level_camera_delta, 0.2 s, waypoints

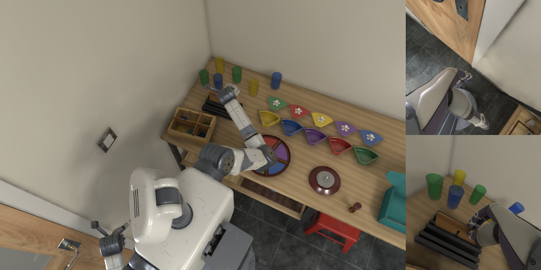R -18 1317 890, -19 98 9, 42 -1 91, 0, tips 16 40 124, 25 53 124, 7 52 125, -10 40 59, -19 35 59. L -484 1333 241, 28 70 66, 66 -64 40, 96, tips 15 12 123, 21 -106 124, 4 -106 125, -13 -107 122, -28 -104 102. Base. Camera 1430, -9 89 45, 99 10 0

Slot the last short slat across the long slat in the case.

R486460495500487500501t504529485i496487494m498484491r500500499l501500500 L500500500 B500500500
